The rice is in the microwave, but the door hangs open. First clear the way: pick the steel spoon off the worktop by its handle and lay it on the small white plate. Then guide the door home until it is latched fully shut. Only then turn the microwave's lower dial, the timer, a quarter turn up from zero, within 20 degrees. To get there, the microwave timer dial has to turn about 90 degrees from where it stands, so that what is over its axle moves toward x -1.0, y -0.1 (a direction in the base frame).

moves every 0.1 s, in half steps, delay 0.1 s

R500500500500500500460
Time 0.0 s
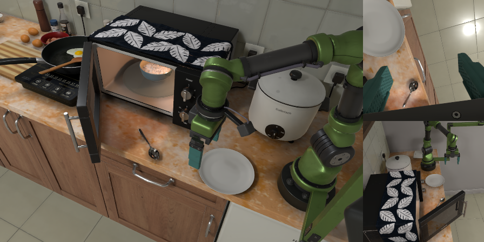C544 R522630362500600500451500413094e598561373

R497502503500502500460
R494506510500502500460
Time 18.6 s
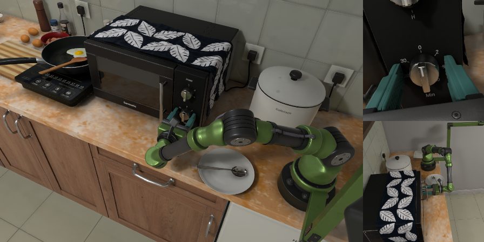C544 R513667437540500592592500460058e540610364

hold
hold
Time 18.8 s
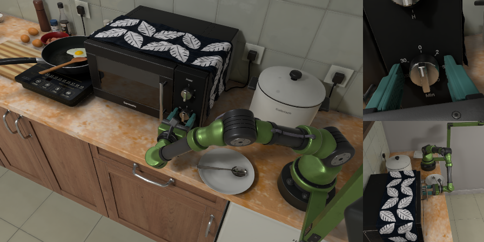C544 R514667437540500592592500460056e540610364

hold
hold
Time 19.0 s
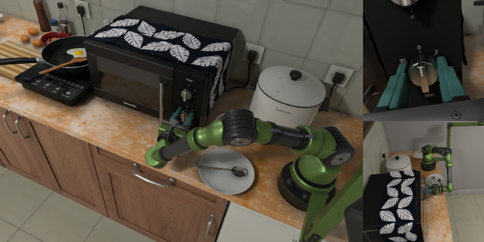C544 R514667437541500591591500459039e540610364

R498498500501500504500
R498498500504500511500
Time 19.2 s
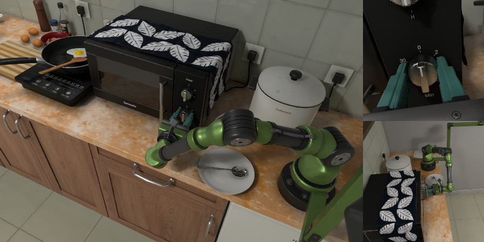C544 R514667437541500591591500459039e540610364

R498498500511500522500
R498498500516500537500
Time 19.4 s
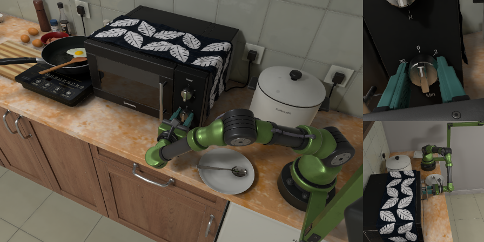C544 R514667437541500591591506460039e540610364

R498498500523500550500
R498498500527500560500
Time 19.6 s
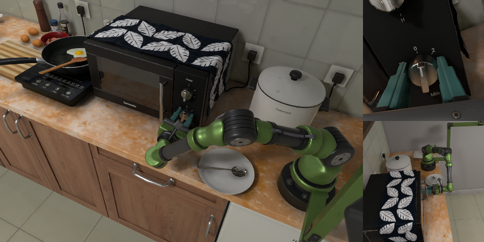C544 R514667437541500591590518460039e540610364

R498498500528500563500
R498498500529500565500
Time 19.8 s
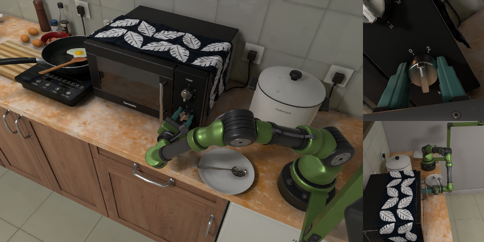C544 R514667437540500591581546464039e540610364

R498500500529500565500
R498500500529500565500e499498506
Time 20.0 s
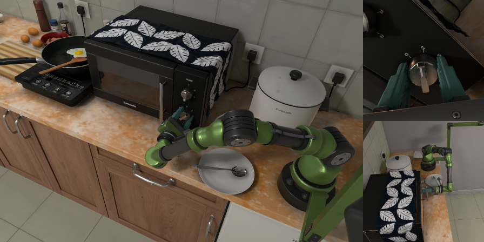C544 R514667437540500591567568470039e540610364

R498500500529500565500e500498508
R498500500529500567500
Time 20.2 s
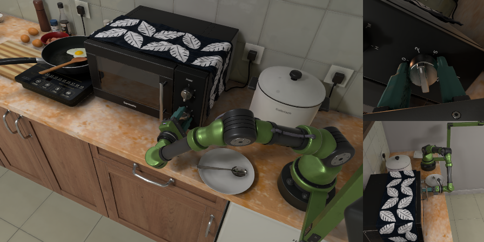C544 R514667437540500591548585479039e540610364

R498500500528500563500
R498500500524500554500
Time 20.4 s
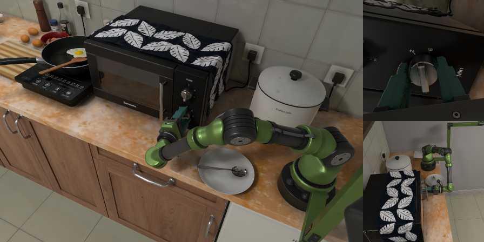C544 R514667437541500591526596489039e540610365

R498500500520500543500
R498500500513500530500
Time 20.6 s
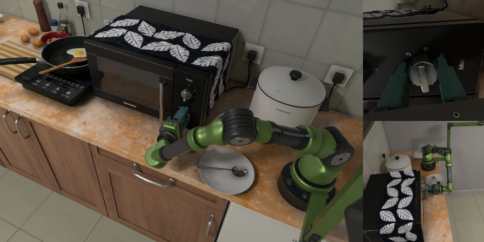C544 R514667437541500591508600497039e540610365

R498500500508500517500
hold
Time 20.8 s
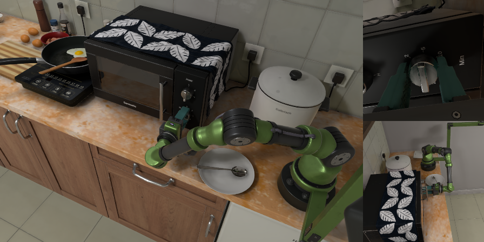C544 R514667437541500591498600501039e540610365

hold
hold
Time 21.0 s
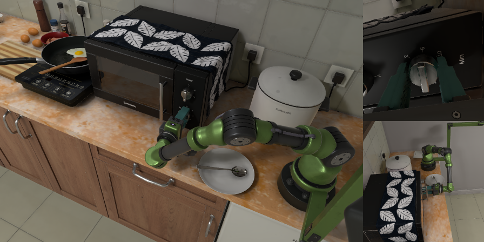C544 R514667437541500591496600502039e540610365

hold
hold
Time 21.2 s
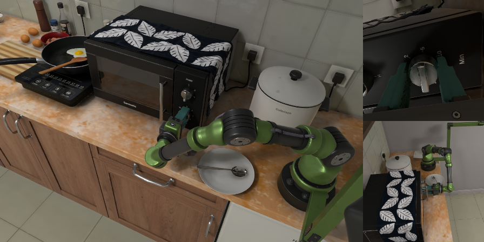C544 R514667437541500591496600502039e540610365

hold
hold
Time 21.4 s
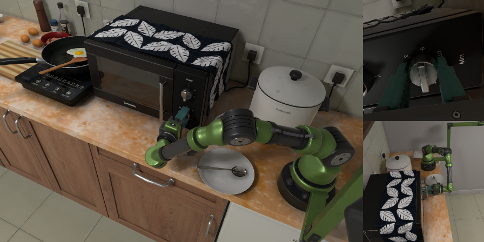C544 R514667437541500591496600502039e540610365

hold
hold
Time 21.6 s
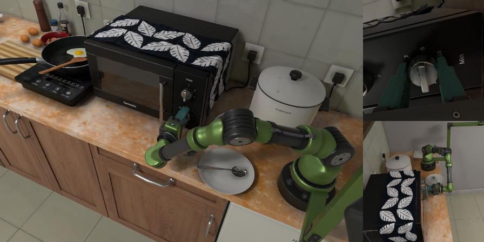C544 R514667437541500591496600502039e540610365

hold
hold
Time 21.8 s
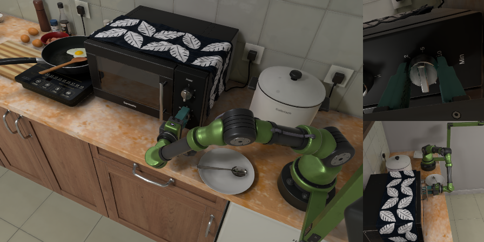C544 R514667437541500591496600502039e540610365

hold
hold
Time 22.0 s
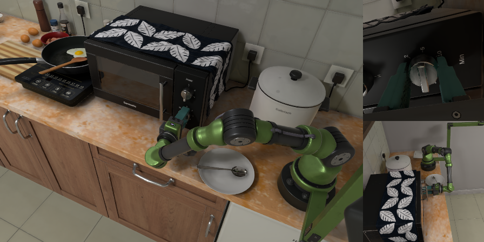C544 R514667437541500591496600502039e540610365

R498500500500498498525
hold
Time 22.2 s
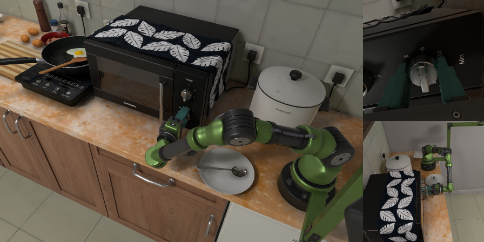C544 R514667437541500591496600502039e540610365

hold
R500500500500500500500
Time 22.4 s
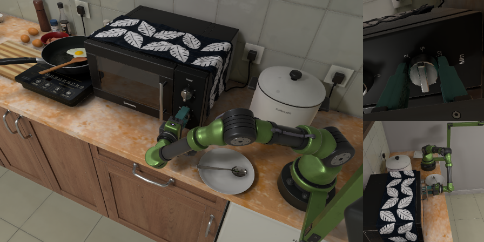C544 R513666437540500592497600502049e540610364

hold
R500500500
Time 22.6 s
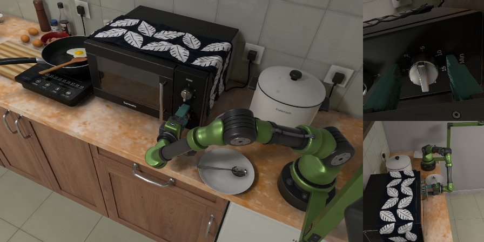C544 R513667437540500592497600502064e540610364

R499500496
R496500491
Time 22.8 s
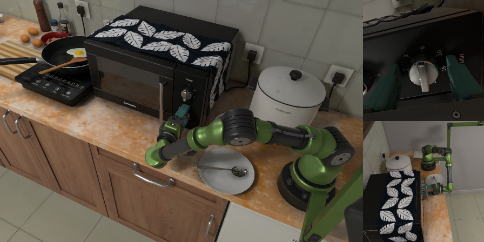C544 R513666437540500591497600502064e540610364

R491500479
R485498467
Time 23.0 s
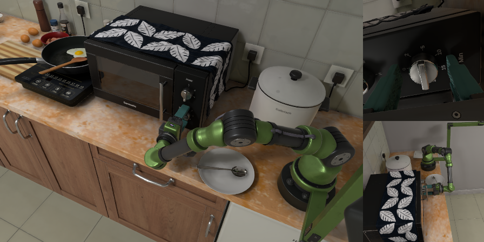C544 R513666435540500591497600502064e540610364

R480494453
R475488442
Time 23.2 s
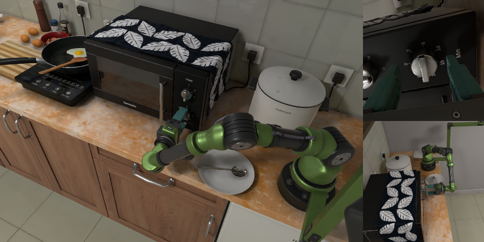C544 R511666431540500592497600502064e540611362

R472484437
R473482440
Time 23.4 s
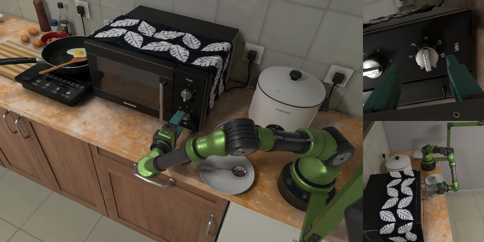C544 R508665424540500592497600501064e541612358

R480484453
R487490470
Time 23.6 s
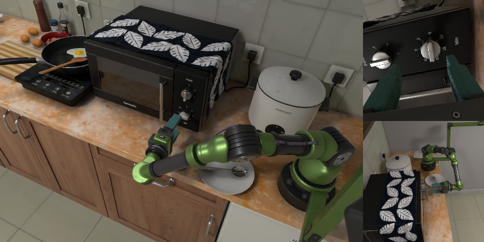C544 R505663418540500592497600501064e541613355

R493494485
R497496495
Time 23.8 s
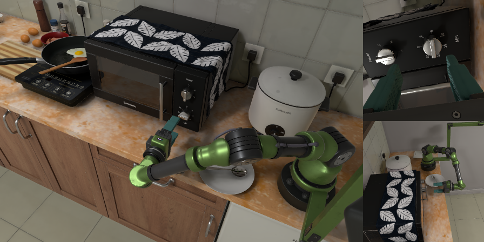C544 R504662415540500591497600501064e542614353

hold
hold
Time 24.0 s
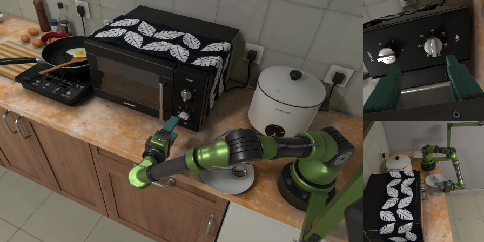C544 R504661415540500591497600502064e542614352

hold
hold
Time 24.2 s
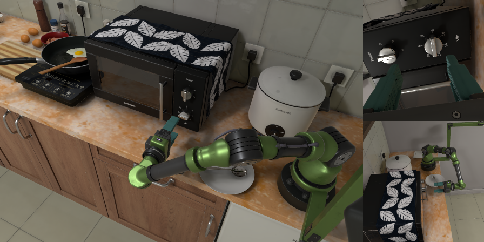C544 R504661415540500591497600502064e542614352

hold
hold
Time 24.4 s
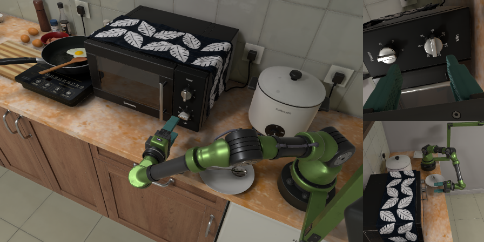C544 R504661415540500591497600502064e542614352

hold
hold
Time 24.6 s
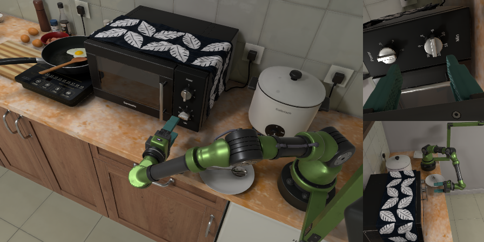C544 R504661415540500591497600502064e542614352

hold
hold
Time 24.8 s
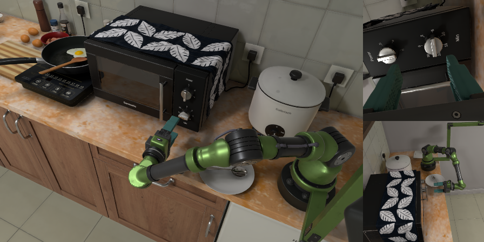C544 R504661415540500591497600502064e542614352

hold
hold
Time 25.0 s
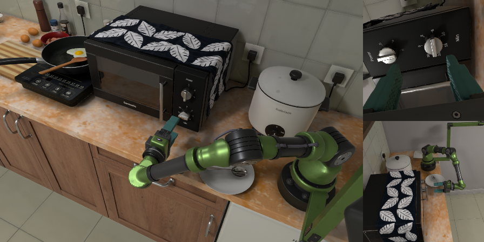C544 R504661415540500591497600502064e542614352

hold
hold
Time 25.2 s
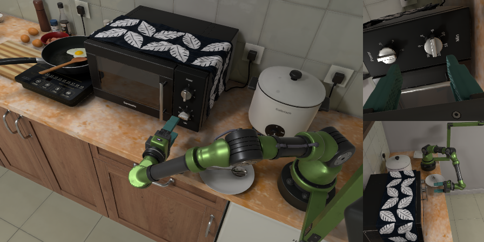C544 R504661415540500591497600502064e542614352

hold
hold
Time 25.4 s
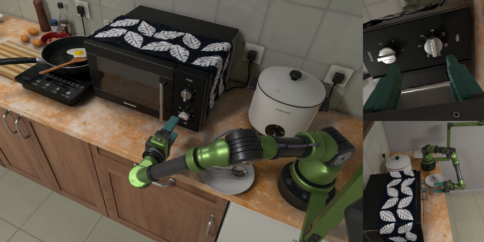C544 R504661415540500591497600502064e542614352

hold
hold
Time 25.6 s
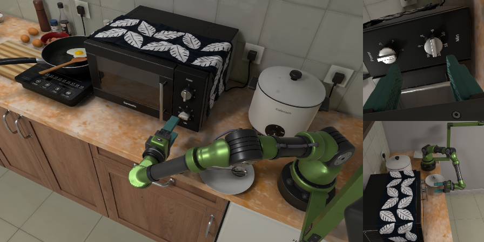C544 R504661415540500591497600502064e542614352

hold
hold
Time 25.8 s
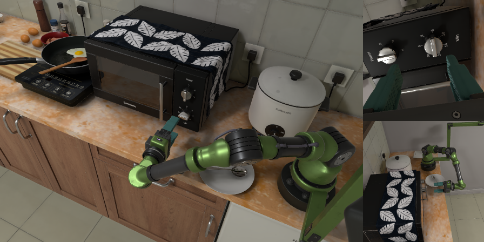C544 R504661415540500591497600502064e542614352

hold
hold
